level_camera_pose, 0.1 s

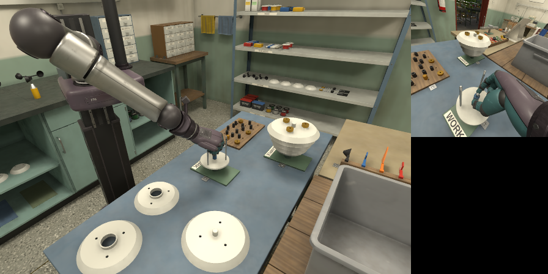R 18 472 699, 11 90 41, 99 -5 -16, 8, tips 17 31 124, 16 63 125, 7 45 63, -10 43 56, -22 41 51. Base. Camera 577, -1 51 86, 100 3 0
R505618425511590541599495484008t500500500i500500500m500500500r500500500l500500500 B500500500

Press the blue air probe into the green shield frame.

R504615425511590541599495484010t499497500m500499505r500499502l500499504
